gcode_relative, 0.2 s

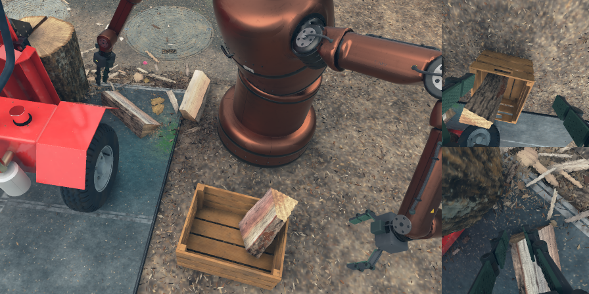R 599 -695 147, 28 -12 -95, -93 -26 -24, 31. L 362 707 443, 21 -29 -93, 80 60 0, 138. Camera 945 672 1416, -40 -42 -82, -79 61 7

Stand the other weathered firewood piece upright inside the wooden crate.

T1 G91 G1 X2.0 Y-2.0 Z-4.5
T2 G91 G1 X-0.1 Y0.0 Z0.0
